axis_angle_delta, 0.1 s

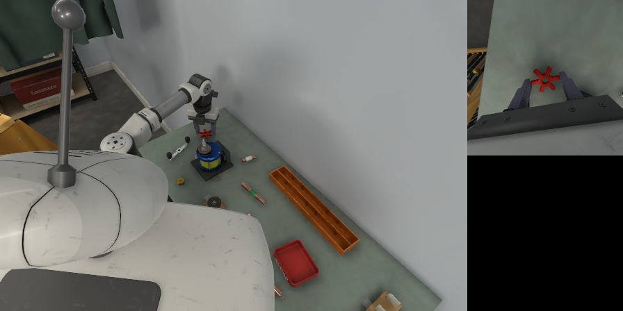R 858 30 33, 0 0 -100, -15 -99 0, 57. Camera 28 -186 826, 67 8 -74, 11 -99 -1

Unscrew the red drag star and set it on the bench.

position: 0.2 0.1 -1.5; rotation: 0.24 -0.03 -0.97 2.1; gripper: 4.4
